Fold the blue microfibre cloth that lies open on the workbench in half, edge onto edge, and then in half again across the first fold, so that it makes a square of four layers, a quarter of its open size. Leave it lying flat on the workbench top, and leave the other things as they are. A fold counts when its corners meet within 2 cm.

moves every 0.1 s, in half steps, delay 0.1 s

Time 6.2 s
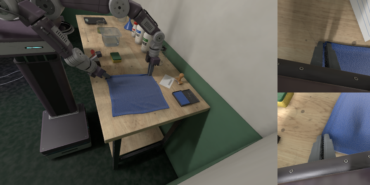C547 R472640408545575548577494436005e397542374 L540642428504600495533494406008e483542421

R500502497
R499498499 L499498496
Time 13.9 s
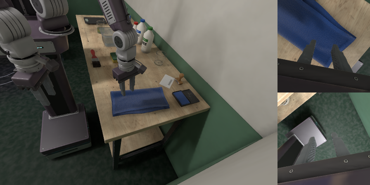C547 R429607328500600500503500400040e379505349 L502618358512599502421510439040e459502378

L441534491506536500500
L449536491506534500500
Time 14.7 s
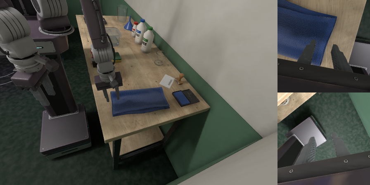C547 R429607328500600500503500400040e379505349 L486630355514599504405514472040e456505370

L501516504
L503538506
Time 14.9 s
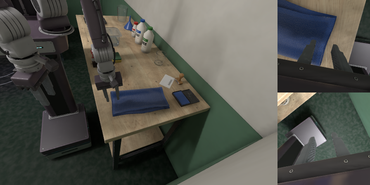C547 R429607328500600500503500400040e379505349 L486630355513599504405514472040e456505370

L501544507
L500540506500502500500
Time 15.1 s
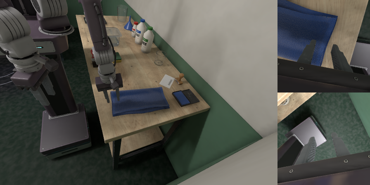C547 R429607328500600500503500400040e379505349 L487634355513599504405514472040e458508369

L499530501
L497522500499502499488
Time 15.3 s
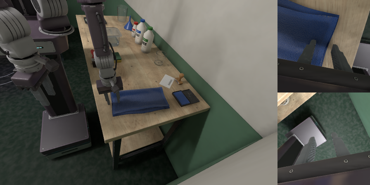C547 R429607328500600500503500400040e379505349 L487639356513599504405514472040e460512368

L499510501
L500502503501500499476
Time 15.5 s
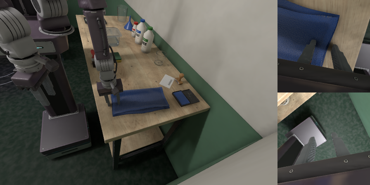C547 R429607328500600500503500400040e379505349 L487641356513599504405514473040e461514367

hold
L501502501500500500492
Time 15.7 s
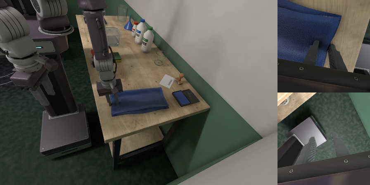C547 R429607328500600500503500400040e379505349 L487641356513599503405514473026e461514367

L501502501500500500492
L501504501500500500495
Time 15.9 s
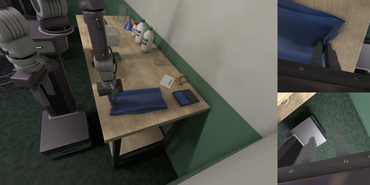C547 R429607328500600500503500400040e379505349 L488641356514599504405514473009e461514367

L503504503500500500495
hold
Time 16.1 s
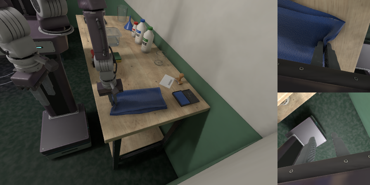C547 R429607328500600500503500400040e379505349 L488641356514599504405515473007e461514367

hold
L503498503
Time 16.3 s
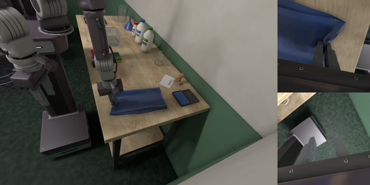C547 R429607328500600500503500400040e379505349 L488641356514599504405515473007e461514368

L507480504500500503500
L511458506499500507500
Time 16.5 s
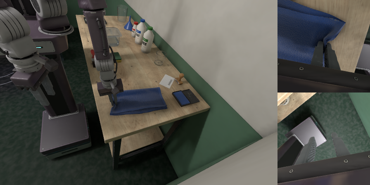C547 R429607328500600500503500400040e379505349 L488641356514599504405514473007e461514368

L521434507497500508500
L530418510496500510500
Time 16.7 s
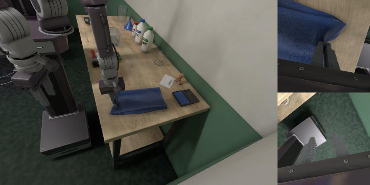C547 R429607328500600500503500400040e379505349 L490637356512599504405512472006e461511370

L544416516496500513500
L559422520496500513500
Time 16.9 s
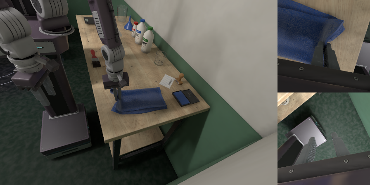C547 R429607328500600500503500400040e379505349 L492631357509600503404510472006e460506375

L576436523497500511500
L585450526
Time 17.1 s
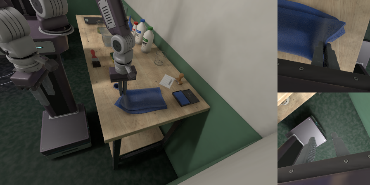C547 R429607328500600500503500400040e379505349 L498622359505600501404505472006e461504380

L593468529
L594482531
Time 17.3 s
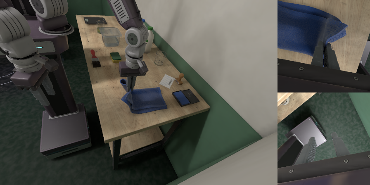C547 R429607328500600500503500400040e379505349 L509615362500600499404500472006e465505383

L583498528500500500500
L568506523
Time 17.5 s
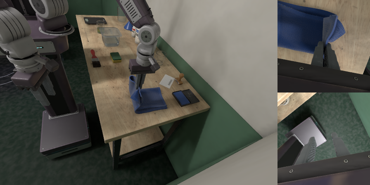C547 R429607328500600500503500400040e379505349 L519613365500600500404500472006e469510385

L539506515
hold
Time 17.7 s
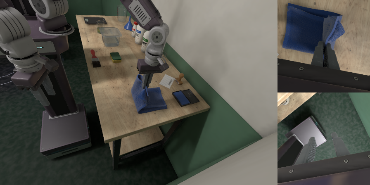C547 R429607328500600500503500400040e379505349 L525614367499600500404499472006e473516386

L499500501501500499500
L494498500
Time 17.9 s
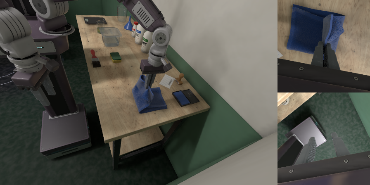C547 R429607328500600500503500400040e379505349 L529615368500600500404500472006e474518387

hold
hold
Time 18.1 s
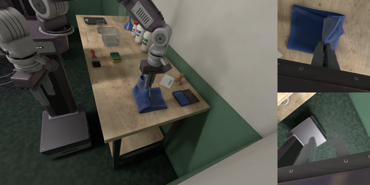C547 R429607328500600500503500400040e379505349 L529615368500600500404500472006e474518386

hold
hold
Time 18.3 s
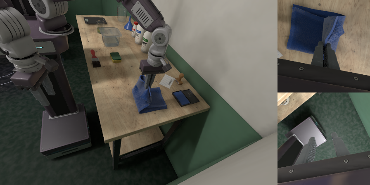C547 R429607328500600500503500400040e379505349 L529615368500600500404501472006e474518386

hold
hold
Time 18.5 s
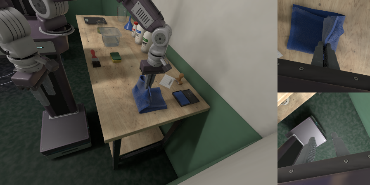C547 R429607328500600500503500400040e379505349 L529615368500600500404500472006e474518386

hold
hold
